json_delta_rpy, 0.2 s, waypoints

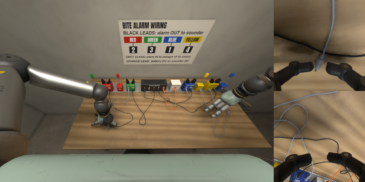R 430 -515 127, 10 14 -99, -64 76 5, 24, tips 0 -22 129, 23 102 130, 0 20 130, -23 103 129. L 329 198 17, -16 8 -98, -21 -98 -5, 19, tips 0 20 129, 23 -99 132, 0 -17 130, -23 -102 129. Base. Head 0 52. Camera 129 -2 661, 62 0 -79, 0 -100 0

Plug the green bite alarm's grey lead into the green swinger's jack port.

{"right": {"position": {"x": 0.1, "y": -0.2, "z": -0.2}, "thumb": {"thumb_x": 0.0, "thumb_y": 0.1, "thumb_z": 0.0}, "index": {"index_x": 0.0, "index_y": -0.1, "index_z": 0.1}, "middle": {"middle_x": 0.0, "middle_y": -0.1, "middle_z": 0.1}, "ring": {"ring_x": 0.0, "ring_y": 0.1, "ring_z": 0.2}}, "left": {"position": {"x": 3.9, "y": -1.8, "z": -12.4}, "grip": 0.09, "thumb": {"thumb_x": 0.0, "thumb_y": -4.0, "thumb_z": -2.0}, "index": {"index_x": 0.0, "index_y": -1.0, "index_z": -1.0}, "middle": {"middle_x": 0.0, "middle_y": 8.0, "middle_z": -3.0}, "ring": {"ring_x": 0.0, "ring_y": 4.0, "ring_z": 3.0}}, "base": {"forward": -0.1, "left": 0.0, "turn_left": 0.0}, "head": {"pan": -0.2, "tilt": 0.1}}
